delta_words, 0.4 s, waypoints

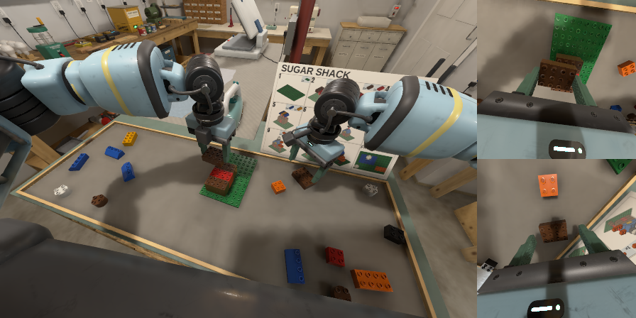R 193 371 293, 0 100 1, -50 -1 87, 84. L -68 338 317, -1 100 0, 91 1 -42, 63. Base. Head 10 49. Camera 442, 0 75 66, 100 0 0

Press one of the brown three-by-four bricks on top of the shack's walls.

R right 17 down 5 near 1 cw 3 L right 26 down 2 near 11 ccw 3 close 10 B500500500
